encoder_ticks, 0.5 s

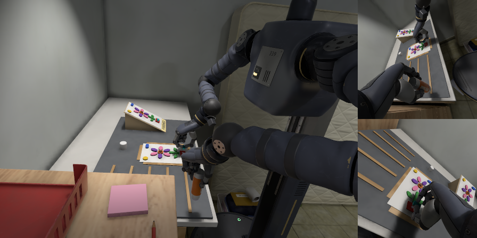R joints 23 46 -81 131 -8 -86 89, 328 -140 45, 0 1 -100, 100 -9 0, 2, tips 18 34 106, 19 57 108, 7 44 69, -10 41 61, -22 40 56. L joints 55 71 -87 129 73 -38 -18, 345 174 133, 0 0 -100, -29 96 0, 22, tips 17 -30 124, 23 -67 125, 7 -67 125, -10 -43 56, -22 -42 51. Torso joints 750. Base. Camera 509 637 531, -17 -90 -40, -98 15 9
2311,2576,1127,3534,1962,1070,3063,2,18,34,106,19,57,108,7,44,69,-10,41,61,-22,40,56,2671,2861,1063,3518,2880,1612,1838,22,17,-30,124,23,-67,125,7,-67,125,-10,-43,56,-22,-42,51,750,0,0,2048

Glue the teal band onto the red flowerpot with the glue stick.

2306,2585,1126,3527,1958,1084,3066,0,18,35,106,19,54,107,7,44,69,-10,41,61,-21,40,56,2671,2861,1063,3518,2880,1612,1838,7,18,-56,114,21,-53,122,6,-55,120,-10,-43,55,-21,-42,51,750,0,0,2048
